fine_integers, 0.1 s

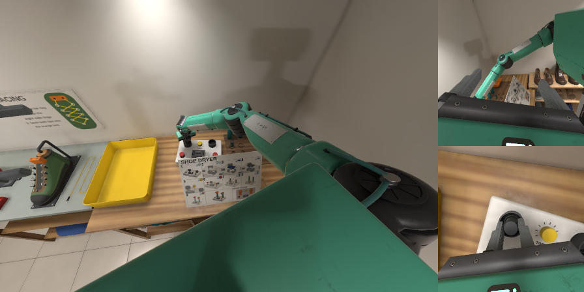R 785 -131 105, 30 0 -95, -1 -100 0, 27. L 430 205 662, -10 -99 -11, -92 13 -37, 110. Base. Head -27 52. Camera 123 -32 859, 55 -28 -79, -46 -89 0
78507,-13052,10521,31049,-174,4773,2654,42971,20507,66201,9743,-16060,13505,11000,0,0,0,-4726,9075

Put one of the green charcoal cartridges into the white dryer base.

78477,-13088,10375,31052,-185,4725,4054,43038,20504,66187,9745,-16071,13502,11000,12,9,4,-4724,9073
